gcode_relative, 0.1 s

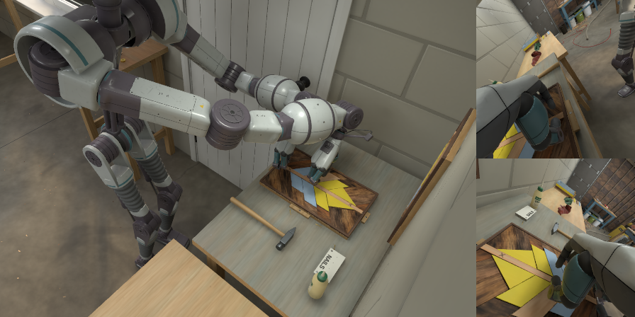R 727 138 923, 0 0 -100, -32 -95 0, 10, tips 24 37 134, 26 80 136, 8 54 93. L 579 174 894, 6 -3 -100, 14 99 -3, 12, tips 24 -35 134, 26 -81 136, 9 -54 93. Base. Camera 787 -750 1897, -27 63 -73, 90 43 3

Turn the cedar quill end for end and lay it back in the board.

T1 G91 G1 X0.0 Y0.0 Z0.0 A0.0 B0.0 C0.0 S10.0
T2 G91 G1 X-0.4 Y0.1 Z-2.9 A0.0 B0.0 C0.0 S11.7
